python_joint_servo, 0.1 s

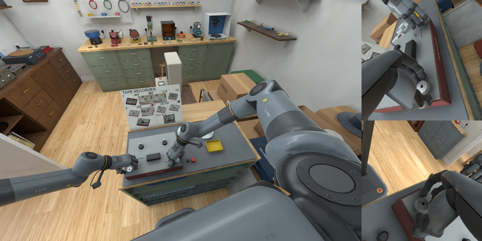R joints 71 53 -120 90 -29 31 66, 406 -99 71, 0 -1 -100, -36 93 -1, 20, tips 18 21 107, 26 71 109, 6 44 74, -13 41 66. L joints 66 68 -118 100 -19 14 73, 437 159 86, 1 0 -100, -21 98 0, 36, tips 16 -21 124, 26 -73 124, 6 -73 125, -15 -73 121. Torso joints 832. Base. Head -19 49. Camera 124 -26 755, 62 -22 -75, -33 -94 0
right.servo_j([1.246, 0.919, -2.095, 1.573, -0.498, 0.543, 1.155])
right.gripper.move(0.020)
right.move_thumb(0.018, 0.021, 0.107)
right.move_index(0.026, 0.071, 0.109)
right.move_middle(0.006, 0.044, 0.074)
right.move_ring(-0.013, 0.041, 0.066)
left.servo_j([1.159, 1.181, -2.051, 1.746, -0.323, 0.237, 1.275])
left.gripper.move(0.036)
left.move_thumb(0.016, -0.021, 0.124)
left.move_index(0.026, -0.073, 0.124)
left.move_middle(0.006, -0.073, 0.125)
left.move_ring(-0.015, -0.073, 0.121)
torso.move(0.832)
base.move(0.000, 0.000, 0.000)
head.move(-0.340, 0.849)

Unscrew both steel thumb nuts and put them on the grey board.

right.servo_j([1.171, 1.050, -2.079, 1.768, -0.417, 0.152, 1.377])
right.move_middle(0.006, 0.044, 0.075)
right.move_ring(-0.013, 0.040, 0.067)
left.servo_j([1.242, 1.052, -2.088, 1.539, -0.423, 0.630, 1.069])
left.move_thumb(0.016, -0.020, 0.124)
